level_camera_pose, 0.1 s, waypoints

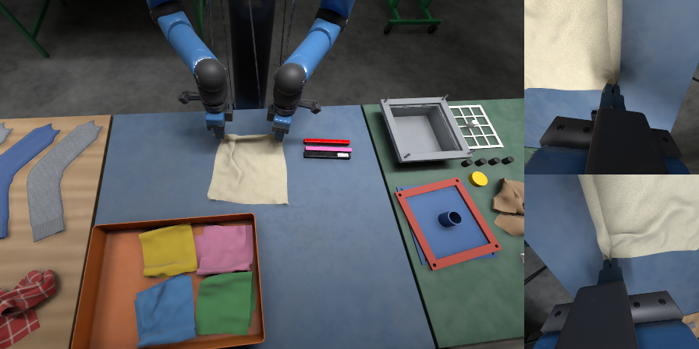R -99 657 414, 0 99 -11, -1 -11 -99, 2. L 94 659 415, 0 99 -11, 19 10 98, 2. Base. Camera 704, 5 92 39, 100 -6 0
R475664354500599489499489401002 L523665354500599489519510598002 B500500500

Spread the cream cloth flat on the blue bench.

R475668359500600495499495400005 L524668359500600490519510598000
